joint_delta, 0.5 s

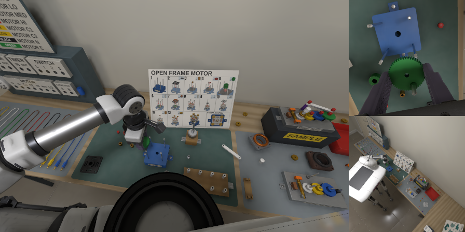R joints -85 97 86 143 84 87 47, 527 69 166, 0 1 -100, -97 26 0, 47. Torso joints 680. Base. Head -9 52. Camera 244 -11 665, 61 -9 -79, -15 -99 0

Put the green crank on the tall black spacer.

R792502505509500491442490 B500500500 E500500
